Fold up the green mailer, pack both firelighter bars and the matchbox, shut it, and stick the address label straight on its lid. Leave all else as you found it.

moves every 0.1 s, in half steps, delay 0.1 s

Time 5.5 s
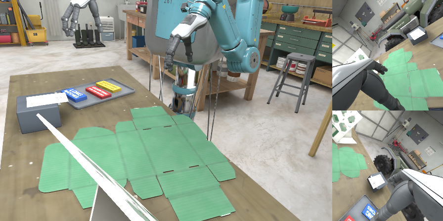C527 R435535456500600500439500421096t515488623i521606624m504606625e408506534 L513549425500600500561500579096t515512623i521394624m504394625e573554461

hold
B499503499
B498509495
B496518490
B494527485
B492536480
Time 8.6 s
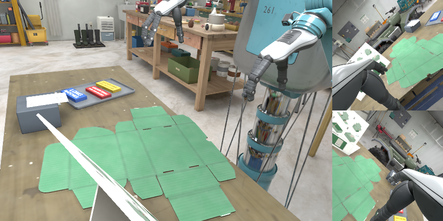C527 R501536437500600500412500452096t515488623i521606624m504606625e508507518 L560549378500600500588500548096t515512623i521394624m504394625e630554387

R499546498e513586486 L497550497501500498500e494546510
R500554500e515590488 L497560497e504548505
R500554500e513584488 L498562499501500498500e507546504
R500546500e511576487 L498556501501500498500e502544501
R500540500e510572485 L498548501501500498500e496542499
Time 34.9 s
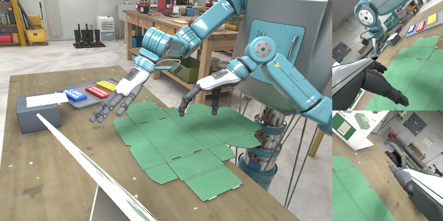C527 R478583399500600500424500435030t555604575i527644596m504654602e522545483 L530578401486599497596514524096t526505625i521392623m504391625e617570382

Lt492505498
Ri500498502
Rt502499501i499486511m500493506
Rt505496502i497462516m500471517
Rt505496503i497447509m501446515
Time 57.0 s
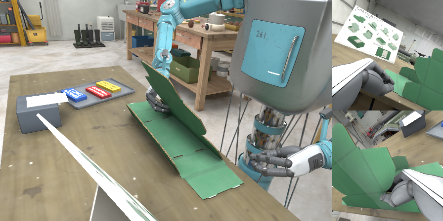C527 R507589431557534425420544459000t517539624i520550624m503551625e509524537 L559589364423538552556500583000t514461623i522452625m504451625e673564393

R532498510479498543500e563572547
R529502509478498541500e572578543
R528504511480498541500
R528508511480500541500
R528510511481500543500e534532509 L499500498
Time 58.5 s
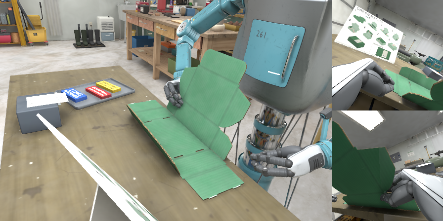C527 R518588436530534411418463458000t517539624i520550624m505551625e530546549 L559588364423538551556500583000t514461624i522452625m504451625e673564393

R513508503 L510500506 B506499500
R516506504 L514502506 B509499500
R519506507t500530486i499480489 L517502510 B511500500
R524506510 L522500511 B512501500
R525506510 L522500511 B513500500
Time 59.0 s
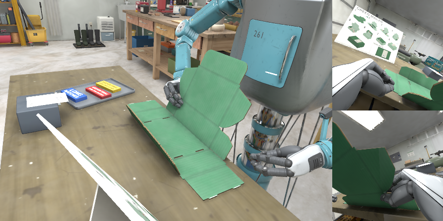C527 R518588436530534411418463457000t517539624i520550624m505552626e528546549 L559589364423538551556500583000t514461624i522452625m504451625e673562393

R523506508 L520500511 B512500500
R519506509 L515500510 B510500500
R514506506 L512500507 B507500500
R509506504 L507500504 B504500500
L502500501
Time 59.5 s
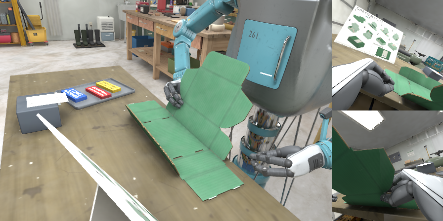C527 R518588436530535411417463457000t517539624i521550624m505552626e525545549 L559588364423538551556500583000t514461624i522452625m504451625e672559393

R502504499
hold
Li500498500
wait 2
R500500500500500500500
hold
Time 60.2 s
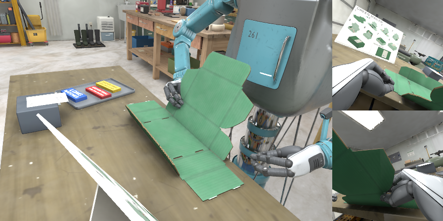C527 R518588436530535411417463457000t516538624i521550624m505552626e525545549 L559588364423538551556500583000t514461624i521452625m504451625e672559393

hold
hold
Rt500527488i498482491m500493497 L489494499495508497500
Rt500513495i499492496m500497498 L474488497488518495500
Rt500499500i500501500m501500500 L453480496481532493500
R498500501m500501500 L439474496476542490500
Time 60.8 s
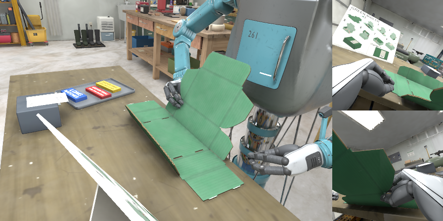C527 R518588436530535411418463457000t516538624i521550624m504552626e525545549 L557587364427541555561502579000t514461624i521452625m504451625e671559388

R495496512t500499500i500502500m500502500 L432468494474548487500
R490490525t500499500i500502500m500502500 L430468494471550485500
R486484541t500497500i500504500m500504500 L428470501470550488500
R483480552t499491500i500511501m500511500 L428474509469550492500
R480476564i500512501m500511499 L429484530470550498500
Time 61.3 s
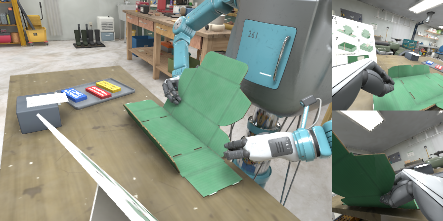C527 R516586441530535411417463457004t516535625i521553624m505555626e525541553 L540581364460563566589509545000t514461624i521452625m504451625e651558360

R477474566i500510501 L432498554470550504500
R480478555t500498500 L434506570471548508500
R487484537 L440510570476544511500
R495492518 L464506543486528508500
L488502516
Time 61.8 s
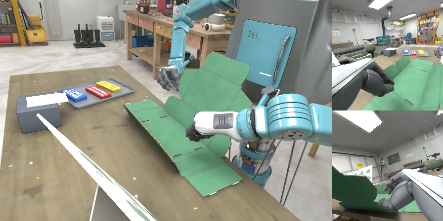C527 R511581456530535411417463457024t515527625i521566625m505566625e524529561 L523581377487580559598518498000t514461624i521452625m504451625e624559353

hold
hold
hold
hold
L501500498
hold
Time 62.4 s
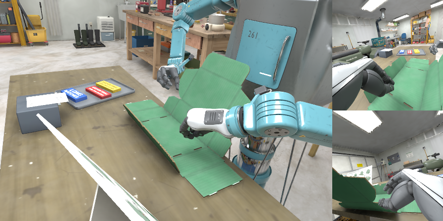C527 R511580457530535411418463457024t515527625i521566625m505566625e524528561 L522581379488581558598519493000t514461624i521452625m504451625e621559353

hold
hold
R501508504503508495500t500507499i500496500m499496500 L477512531490518503500
R502516508505516488500 L455526562481536507500
R499524513508522483500m500496500 L448540574482542509500i501498500
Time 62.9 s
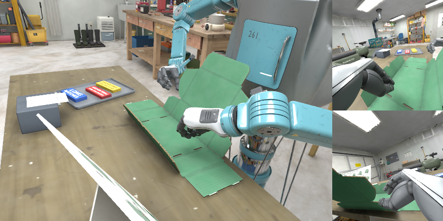C527 R511581457528535411415466460019t515530624i521564625m504564625e525528561 L519583383492583555597520484000t514461624i521452625m504451625e619559354

R499528513511528480500t500504500i500496500m500495500 L456548568486538508500
R504530514513532478500i500496500 L469544554489530507500
R504530514512532476500t500503500i500496500m500495500 L477536537493522506500
R502530514512532476500t500503500i500496500m500495500 L487532522495512504500i500498500
R502530514513532478500t500504500i500496500m500495500 L494528510i500498500
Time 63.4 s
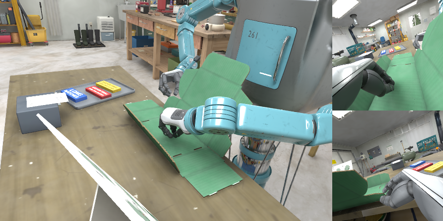C527 R511589460511540409402487482007t516536624i521558625m504558625e529530563 L510594397501588547586523455000t514461624i522452625m504451625e601560361

R503526512512526482500i500496500m500495500e503510495 L501524502i500498500
R502520508508520485500t499504500i500495500m500495500 L502520499500500500500
R499510504t499504500i500495500 L501522498
R501504502501504498500t500504500
Rt501507498i500495498m500497499 Lt502486495i499506497m500502500
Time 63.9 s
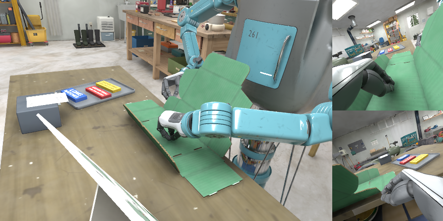C527 R511594463500546411400500500000t515540624i521552626m504551625e530533563 L509597398500589547586524454000t514461624i522452625m504453623e599560363

Rt502518493i499488495m501494497 Lt503474489i498513493m500505498
Rt503521491i499486494m501493497 Lt505469484i498517490m501507496
R498500499t502512495i499491496m500497498 Lm501507497
R497500497t500502499i499497499m499500500 Lt506470485
R495500495t500500499i498499499
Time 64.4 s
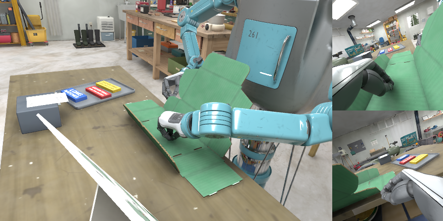C527 R511594463500546411400500500000t515544624i523550625m504549625e530533563 L509597398500589546586524454000t513457623i520452624m506452622e599560363

Rt500501499
Ri500498499 Li499519490
Rm501500500
Ri500498500
Lt505471486
L504520499
